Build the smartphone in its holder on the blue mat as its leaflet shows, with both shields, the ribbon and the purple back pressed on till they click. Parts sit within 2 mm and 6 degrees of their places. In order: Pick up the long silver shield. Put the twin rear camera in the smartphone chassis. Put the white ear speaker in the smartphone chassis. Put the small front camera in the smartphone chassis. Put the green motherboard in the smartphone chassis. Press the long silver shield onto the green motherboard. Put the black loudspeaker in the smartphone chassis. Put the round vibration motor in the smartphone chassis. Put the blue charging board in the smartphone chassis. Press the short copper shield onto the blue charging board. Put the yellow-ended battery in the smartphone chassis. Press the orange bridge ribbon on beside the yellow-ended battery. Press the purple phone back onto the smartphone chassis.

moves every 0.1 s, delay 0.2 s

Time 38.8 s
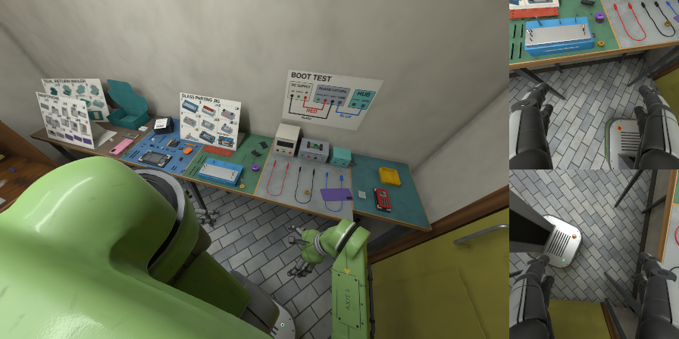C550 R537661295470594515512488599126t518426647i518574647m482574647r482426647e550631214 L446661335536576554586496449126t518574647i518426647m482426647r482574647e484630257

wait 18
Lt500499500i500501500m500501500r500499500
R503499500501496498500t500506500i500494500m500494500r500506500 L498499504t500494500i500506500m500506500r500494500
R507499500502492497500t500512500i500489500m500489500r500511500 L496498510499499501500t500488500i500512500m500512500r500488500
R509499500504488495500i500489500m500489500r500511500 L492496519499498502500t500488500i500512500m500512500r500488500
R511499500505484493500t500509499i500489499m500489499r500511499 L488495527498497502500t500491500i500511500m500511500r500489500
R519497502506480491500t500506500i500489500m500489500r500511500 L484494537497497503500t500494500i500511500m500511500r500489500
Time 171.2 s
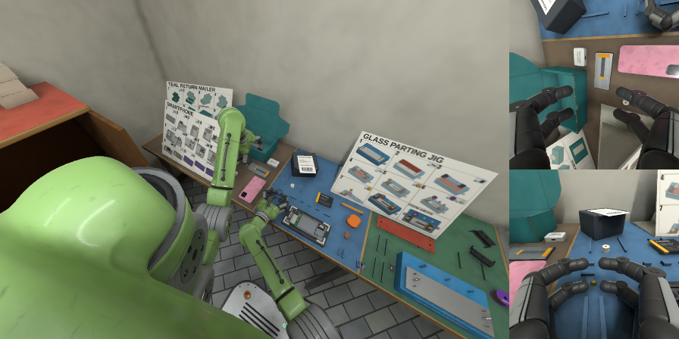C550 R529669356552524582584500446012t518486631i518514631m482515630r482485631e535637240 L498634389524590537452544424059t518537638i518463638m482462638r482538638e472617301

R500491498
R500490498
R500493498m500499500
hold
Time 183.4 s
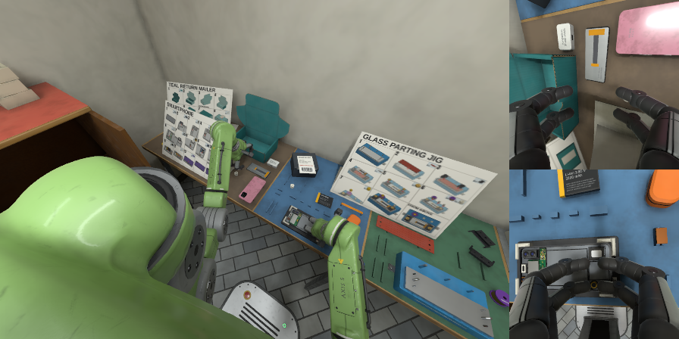C550 R565670315512592537583511446010t518487631i518513631m482512630r482487631e550627216 L488651397524590537452544424059t518537638i518463638m482462638r482538638e469624302

R499491495m500503502
R499487494m500501501
R499487494m500499500
R499493495
R499497498
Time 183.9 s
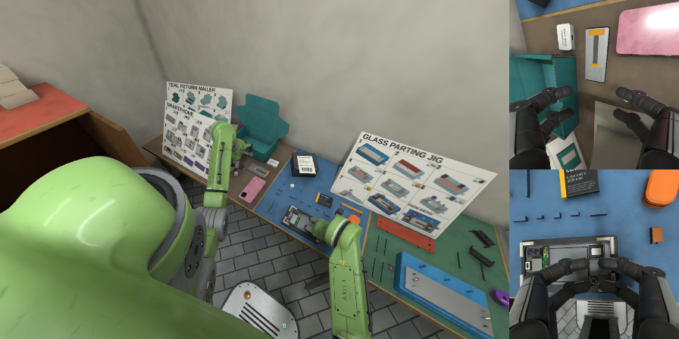C550 R565667313511592538583512446010t518487631i518513631m482515631r482487631e549626214 L488651396524590537451543424059t518537638i518463638m482462638r482538638e469624302

hold
hold
hold
R505496495500499500500t500498500i500502500m500501500r500498500
R511493490499499500500
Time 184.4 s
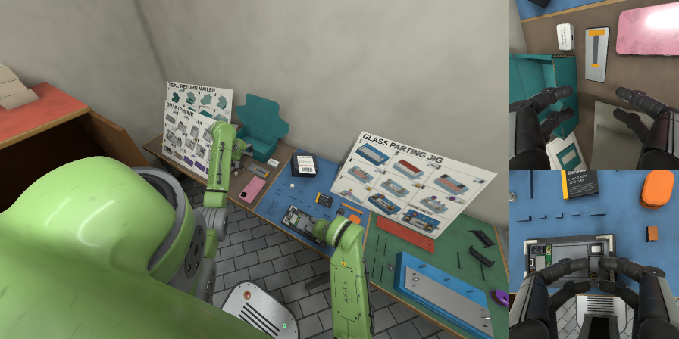C550 R565666313511592537583512446010t518487631i518513631m482514631r482487631e550626214 L488651396524590537451543424059t518537638i518463638m482462638r482538638e469624302

R520491482498498499500
R528492477498497498500e497499490
R535494471497495497500e495503490
R540497466496494497500
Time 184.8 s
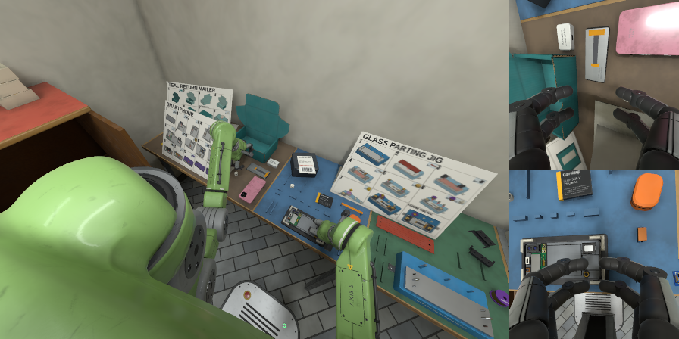C550 R569664309511592537584511447014t518485631i518515631m482514631r482485631e549625212 L488651396524590537452544424059t518537638i518463638m482462638r482538638e469624302

R542499465495494497500
R541502466495495497500
R537505470496496497500
R530508475497497497500
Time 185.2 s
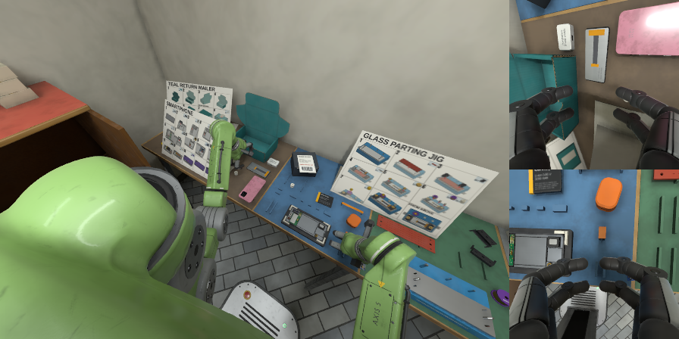C550 R584661297511594533588506454014t518485631i518515631m482515631r482485631e546623208 L488650397524590537451544424059t518537638i518463638m482462638r482538638e469623303

R521507482498498498500
R512506488
R506503494499499499500
Re502518503
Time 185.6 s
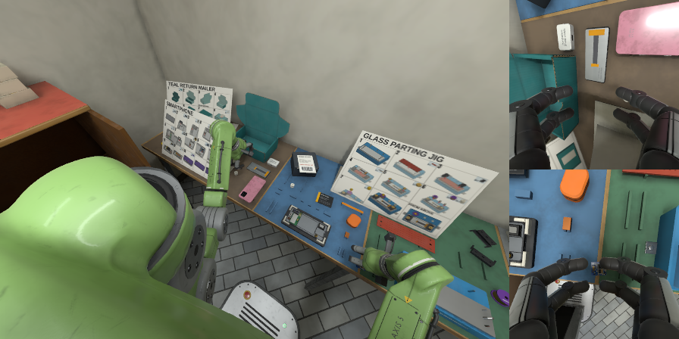C550 R597664287513594530591501458014t518485631i518515631m482515631r482485631e544623208 L488650397524590537451543424059t518537638i518463638m482462638r482538638e469623303

Re503519503
R500500499 L500499499
hold
hold
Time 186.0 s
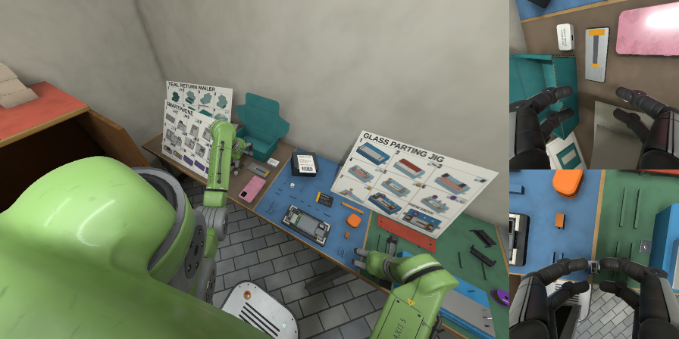C550 R598664285513595530591500459014t518485631i518515631m482515631r482485631e544624208 L488650397524590537451543424059t518537638i518463638m482462638r482538638e469623303

hold
R501506501
R502513504500499500500e503512503 Le500499500
R502516505
R502515504500499499500
